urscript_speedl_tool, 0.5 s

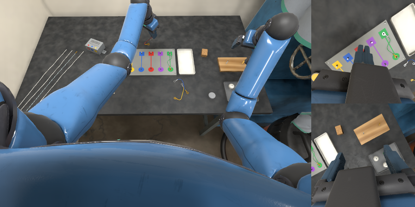R 391 499 480, 16 86 49, 95 0 -31, 94. L -10 617 686, 24 95 21, 72 -4 -69, 3. Camera 753, 0 92 40, 100 0 0

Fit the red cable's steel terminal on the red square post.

speedl(in_tool([-0.054, 0.001, 0.090, 0.00, 0.00, 0.00]), a=5) # right
rq_move(0) # right
speedl(in_tool([-0.034, -0.003, 0.100, 0.00, 0.00, 0.00]), a=5) # left
rq_move(254) # left
